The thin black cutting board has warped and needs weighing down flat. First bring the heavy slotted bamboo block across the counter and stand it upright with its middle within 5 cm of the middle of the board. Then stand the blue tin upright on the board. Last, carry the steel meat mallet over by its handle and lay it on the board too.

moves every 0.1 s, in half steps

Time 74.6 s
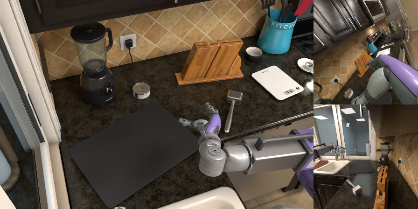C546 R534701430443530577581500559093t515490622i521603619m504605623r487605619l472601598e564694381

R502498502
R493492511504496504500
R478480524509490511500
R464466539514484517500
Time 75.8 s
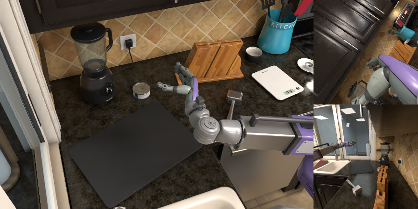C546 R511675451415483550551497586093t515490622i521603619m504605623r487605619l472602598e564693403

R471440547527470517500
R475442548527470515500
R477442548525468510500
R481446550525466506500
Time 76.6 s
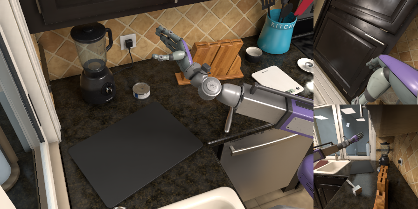C546 R502657470405469500510469594093t515490622i521603619m504605623r487605619l472602598e570690438

R501502576516472477500
R508518585513478469500
R511530590511482465500
R517542592508486463500
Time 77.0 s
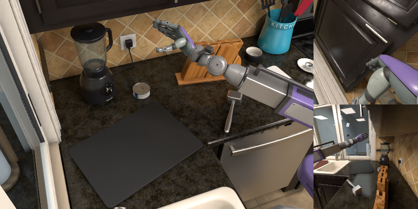C546 R503662486402491483488461591093t515490622i521603619m504605623r487605619l472602598e577687459

R523550595504492460500
R531556597502498458500
R535560600500502458500
R539562598498506458500
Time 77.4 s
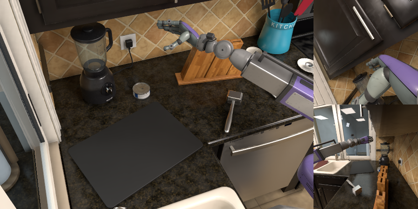C546 R508674505403518482476465591093t515490622i521603619m504605623r487605619l472602598e584685476

R543560593498506460500
R548558589498508460500
R550556585498510462500
R554554584498512462500
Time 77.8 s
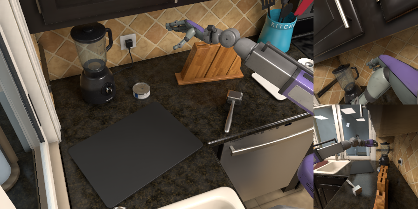C546 R517688523411543486473474593093t515490622i521603619m504605623r487605619l472602598e590683490

R556554582496512461500
R561552580496514461500
R565552579495514463500
R569552575495514463500
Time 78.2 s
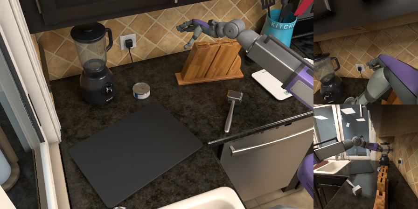C546 R530700540424564492476484596093t515490622i521603619m504605623r487605619l472602598e595681501

R573552573496514461500
R577548572496516461500
R580546568494516461500
R580542564494516461500
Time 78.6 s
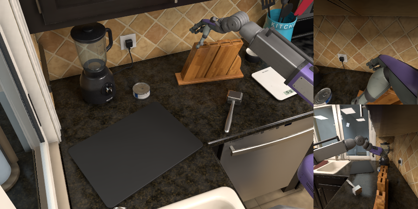C546 R546711554443582495483494598093t515490622i521603619m504605623r487605619l472602598e599680511

R584540562494514461500
R581534554493514463500
R576530547493512465500
R561522534495510471500
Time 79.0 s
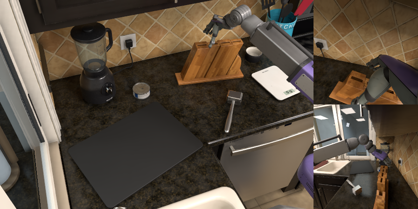C546 R562718565464593496492502600093t515490622i521603619m504605623r487605619l472602598e602679521

R546516524496508480500
R527508513497504488500
R512502505
R504498500500500498500
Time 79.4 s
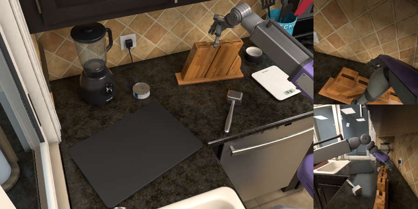C546 R567721568471595495495504600093t515490622i521603619m504605623r487605619l472602598e602679524

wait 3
R504496498
hold
R506494497
hold
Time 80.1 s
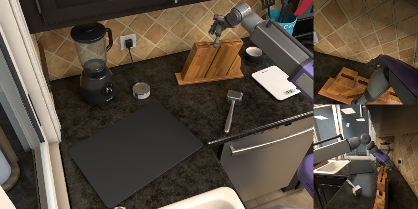C546 R567720568471596495495504600093t515490622i521603619m504605623r487605619l472602598e602679524

R504496498
hold
hold
R496516504t500502500i500498501m500498500r500498500l500499501
R487536507500498500500t500505500i500496501m500495500r500495500l500497502
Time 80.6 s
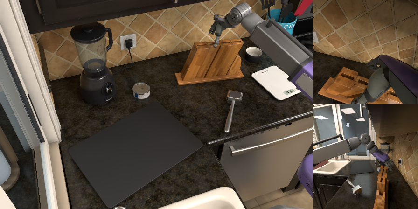C546 R567721568471596495495504600093t515491622i521603619m504605623r487605619l472601598e602680524

R481552506i500496501
R484556500t500505500i500497501m500495500r500496500l500497502
R486550497t500505500i500499500m500495500r500496500l500496502
R490542495t500505500m500495500r500495500
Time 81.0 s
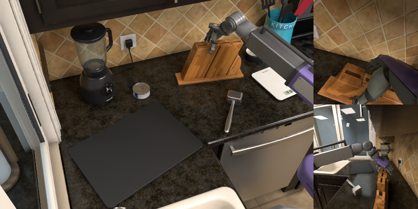C546 R563732569471596494494504600087t515497622i521599620m504599623r488599620l472597601e599689525

R496522498t500505500i500498501m500495500r500496500l500497502
Rt500505500i500496501m500495500r500496500l500497501
Rt500504500i500496501m500495500r500496500l500501499
R502498498t500504500i500496501m500495500r500496500
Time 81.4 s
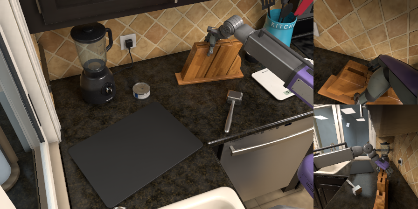C546 R562735569471596495494504600076t515502622i521596621m504593623r488594620l472594602e598692525

Rt500503500m500495500r500496500l500504498
Rt500503500i500498501m500495500r500496500l500506497
Rt500503500i500496501m500495500r500496500
Ri500496501m500495500r500496500
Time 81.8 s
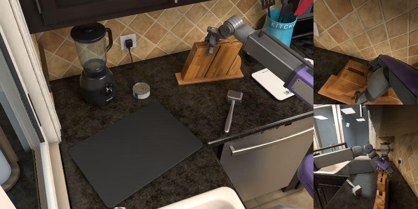C546 R562735569471596495494504600068t515506622i521593622m504587623r488589620l472601599e598692525

Rt500502500i500495501m500495500r500496500
Rt500502500i500495501m500495500r500496500
Rt500502500i500495500m500495500r500496500
Rt500502500i500496500m500495500r500496500
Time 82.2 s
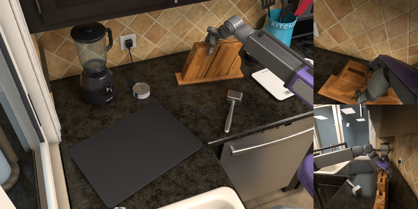C546 R562735569471596495494504600060t515508622i521586623m504581623r488584620l472602598e598692525

Rt500502500m500495500r500495500
Rt500498500i500496500m500495500r500495500
Ri500495500m500495500r500495500
Ri500495500m500495500r500495500
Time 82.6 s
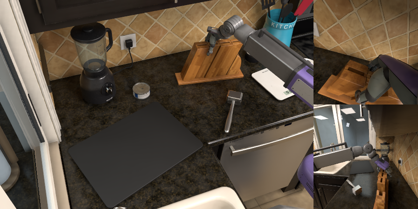C546 R562735569471596495494504600055t515507622i521581623m504574623r488579620l472602598e598692525

Ri500495500m500495500r500495500
Rt500499500i500495500m500495500r500495500
Ri500495500m500495500r500494500
Ri500495500m500495500r500494500
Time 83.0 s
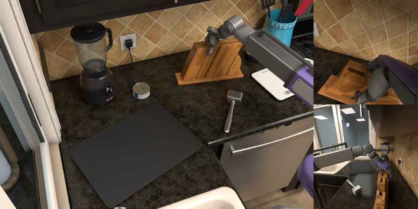C546 R562735569471596495494504600050t515506622i521575623m504569623r488572620l472602598e598692525

Ri500495500m500499500r500494500
Ri500495500r500494500
Ri500494500r500500499
Rt500505500i500498500m500497499r500497499
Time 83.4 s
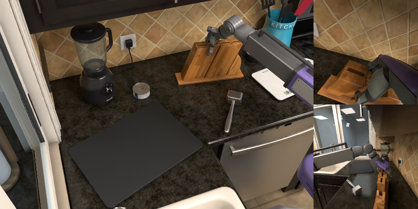C546 R562735569471596495494504600048t515506622i521570623m504568623r488569620l472602598e598692525

Rt501516499i500493499m500494499r500496499l500499500
Rt502529495i500486496m500491497r500496499l500499501
Rt503535491i500481495m500489496r500495499
Rr500494498
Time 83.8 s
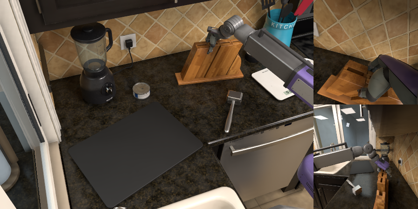C546 R562736569471596495494504600030t514520621i521564622m504566623r488568620l472601599e598692525

Rt504529491i500484496m500484495
Rt504529490i499482495m500482494l500499501
Rt504530489i499481495m501481494
Rt504531489
Rl500498501
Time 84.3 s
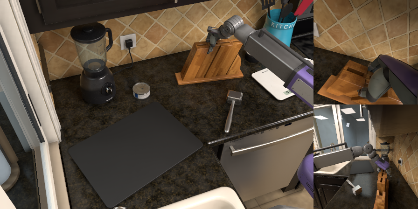C546 R562735569471596495494503600029t514519622i520563622m505565624r487568619l472600599e598692525

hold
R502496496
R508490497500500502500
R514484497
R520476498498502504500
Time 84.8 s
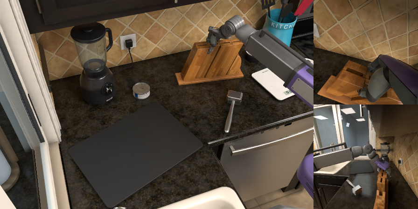C546 R563735569470595495493503600029t514518622i520562622m505564624r487567619l472598600e600692525

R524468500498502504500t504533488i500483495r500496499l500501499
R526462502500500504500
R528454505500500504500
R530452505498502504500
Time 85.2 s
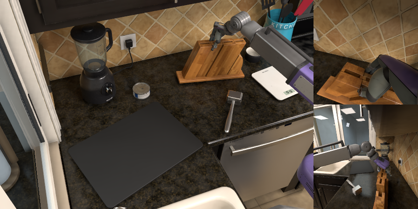C546 R567729570466594494493504600029t513519622i521562623m505564624r487567619l472599599e605688525

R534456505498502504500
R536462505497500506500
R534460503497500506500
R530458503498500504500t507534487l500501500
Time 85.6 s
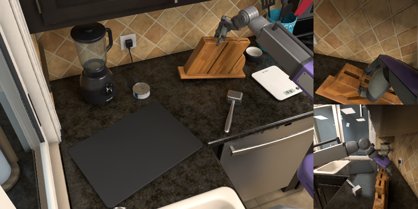C546 R573724571463593493494505600029t512519622i521562623m505564624r487567619l472599599e611684526

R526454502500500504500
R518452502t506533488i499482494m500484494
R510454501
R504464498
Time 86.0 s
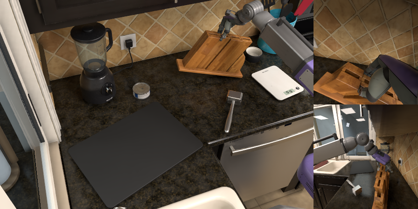C546 R575717572462592493493504600029t513519622i519562622m505564625r487566619l472600599e614679527

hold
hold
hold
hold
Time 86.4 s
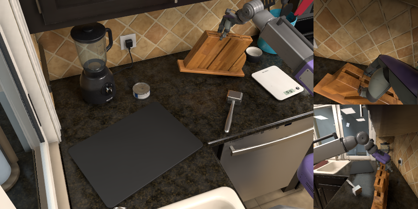C546 R575717571462592493493504600029t512519622i519562622m505564625r487566619l472600599e614678527

R504496498
R502506498498500498500
R494510497499500494500
R484508496501500490500
